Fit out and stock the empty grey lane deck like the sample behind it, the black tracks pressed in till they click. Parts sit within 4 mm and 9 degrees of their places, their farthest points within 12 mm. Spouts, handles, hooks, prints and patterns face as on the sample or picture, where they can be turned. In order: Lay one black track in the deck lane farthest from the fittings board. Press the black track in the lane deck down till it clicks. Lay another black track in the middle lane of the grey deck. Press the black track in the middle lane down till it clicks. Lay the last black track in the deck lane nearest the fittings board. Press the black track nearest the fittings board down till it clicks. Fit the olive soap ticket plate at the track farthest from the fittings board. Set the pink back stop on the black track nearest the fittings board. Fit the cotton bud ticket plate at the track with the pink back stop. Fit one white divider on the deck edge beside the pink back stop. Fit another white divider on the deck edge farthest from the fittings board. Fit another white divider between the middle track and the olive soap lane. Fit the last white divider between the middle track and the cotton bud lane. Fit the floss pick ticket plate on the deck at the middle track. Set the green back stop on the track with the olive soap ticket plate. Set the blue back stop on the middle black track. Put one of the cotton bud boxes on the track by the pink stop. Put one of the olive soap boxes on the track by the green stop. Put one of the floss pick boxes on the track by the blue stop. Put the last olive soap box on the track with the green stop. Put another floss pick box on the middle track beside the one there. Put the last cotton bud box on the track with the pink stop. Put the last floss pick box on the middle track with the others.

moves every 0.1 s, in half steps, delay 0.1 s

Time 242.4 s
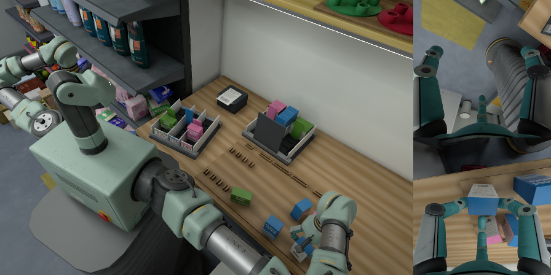C549 R579708323500600500488500599044t500466646i528520646m481511643e539633267 L372681459500600500598500522142t500582647i571459647m429459647e307642439

R493402505500496500500i491487496e491480495
R486384514500488500500e496476502
R469390536500472500500e505482509
R446418565500450500500e521486525
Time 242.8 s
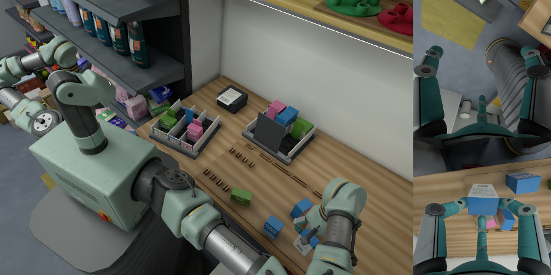C549 R578692324500600500484500599044t500466646i528520646m481511643e537629266 L372681459500600500598500522142t500582647i571459647m429459647e307642439

R428452591499432502500e540502540
R417474605499422502500i492486496
R414484608499418502500
R413488607502418501500
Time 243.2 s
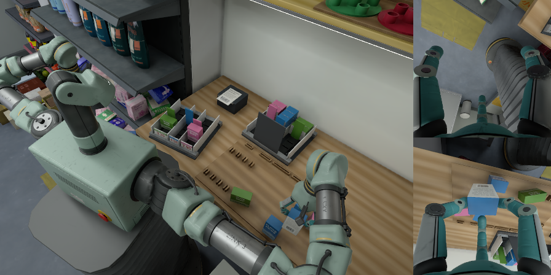C549 R566684339500600499449500586044t500466646i528520646m481511643e543628271 L372681459500600500598500522142t500582647i571459647m429459647e307642439

R413490607502418501500
R413490607502418501500
R414490608502418501500e590622661
R414490608500418503500e577614679
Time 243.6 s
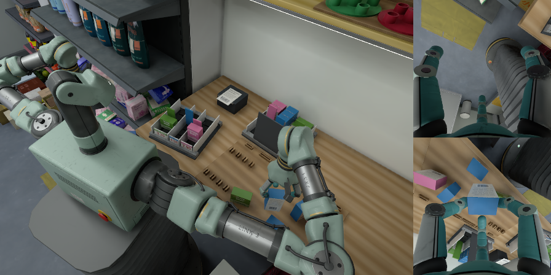C549 R552682357500600499415501553044t500466647i529519646m481511643e555637286 L371681459500600500598500522142t500582647i571459647m429459647e307642439

R413488610500420503500e559570683
R410486610500418500500e541518680
R411484608500418500500e527484665
R413484607500418500500e514466659
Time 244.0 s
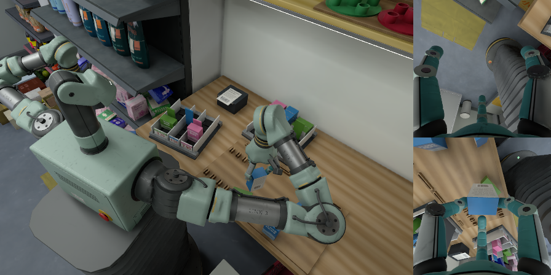C549 R538681375500600500400500508044t500466647i529519646m481511643e566652315 L372681459500600500598500522142t500582647i571459647m429459647e307642439

R413486607502418501500e503460653
R413488607502418501500i492486496e489462655 Le502500501
R413488607502418501500
R415488606500418500500
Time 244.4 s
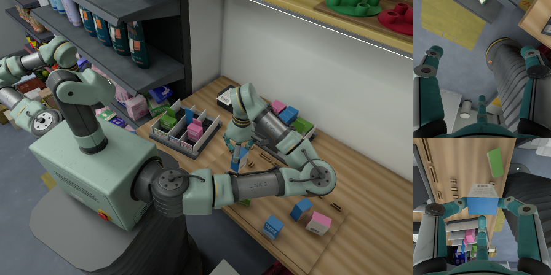C549 R523679394500600499408500462044t500466647i529519646m481511643e567646342 L371681459500600500598500522142t500582647i571459647m429459647e307642438

R414488608502418501500
R414488608502418501500
R413488607502418501500
R415488606502418501500
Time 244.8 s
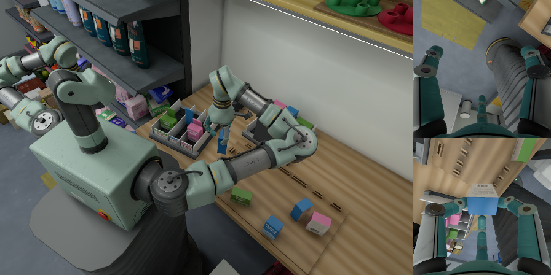C549 R509677412500600499436499423044t500466647i529519646m481511643e561641366 L371681459500600500598500522142t500582647i571459647m429459647e307642438

R415488606502418501500
R415488606502418501500
R415488606502418501500
R417488605502418501500e410468594
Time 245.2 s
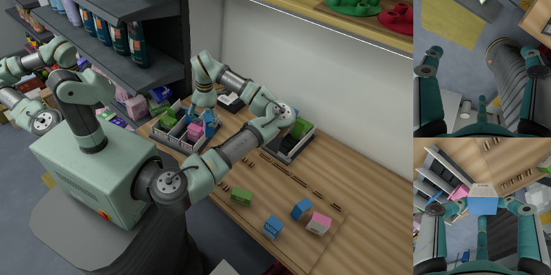C549 R495676430500600499478499402044t500466647i529519646m481511643e549634386 L371681459500600500598500522142t500582647i571459647m429459647e307642438

R417490605502418501500e403470589
R415490606503418500500e398472583
R423508597503424500500
R432540582503436500500
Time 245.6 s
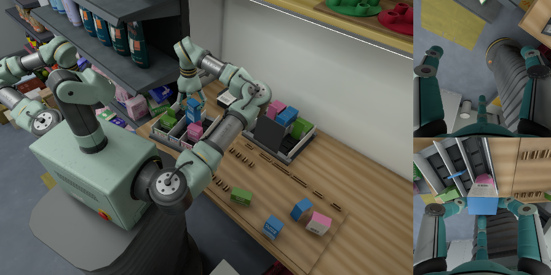C549 R481674449500600499525499403044t500466647i529519646m481511643e534629401 L371681459500600500598500522142t500582647i571459647m429459647e307642438

R454572555502454501500
R476590530
R493582509
R501566498
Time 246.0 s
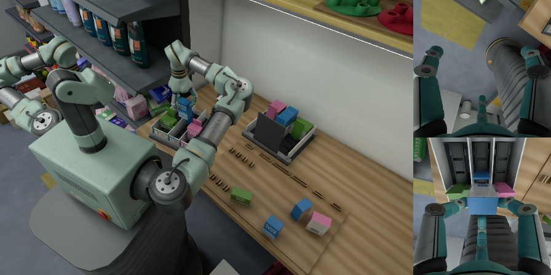C549 R473686459501600499548499412044t500466647i529519646m481511643e523632410 L371681459500600500598500522142t500582647i571459647m429459647e307642438

R501542496
hold
hold
hold
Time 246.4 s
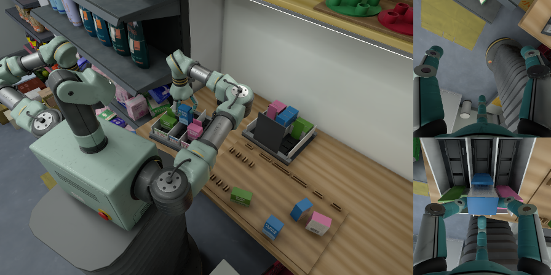C549 R473693459500600500548499413044t500466647i529519646m481511643e524639410 L371681459500600500598500522142t500582647i571459647m429459647e307642438

hold
hold
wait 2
R504498495i493486496
hold
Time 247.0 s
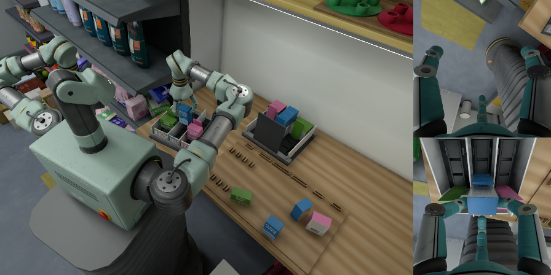C549 R473693459500600500548499413044t500466647i529519646m481511643e524639410 L371681459500600500598500522142t500582647i571459647m429459647e307642438

hold
hold
hold
R500508500501502498500i490488496
R500518503501504498500
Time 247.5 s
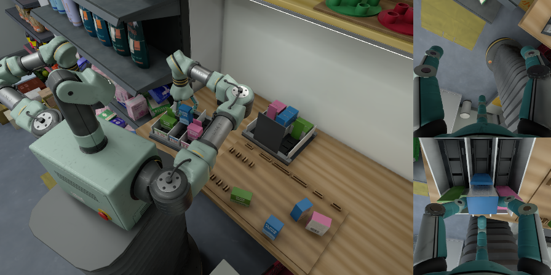C549 R473693458500600500548499413045t500466647i531518646m481511643e524639410 L371681459500600500598500522142t500582647i571459647m429459647e307642438

R500534503
R500544503
R502548501
R500546500
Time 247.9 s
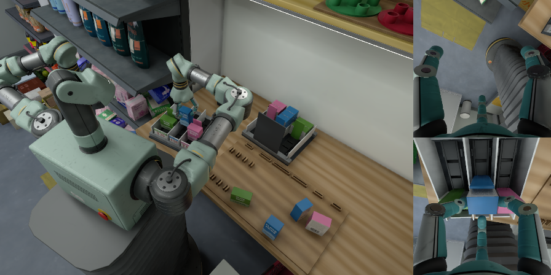C549 R473698459501600500547499412045t500466647i531518646m481511643e524642410 L371681459500600500598500522142t500582647i571459647m429459647e307642438

R500536497e495534503
R500526497
R500514497
hold
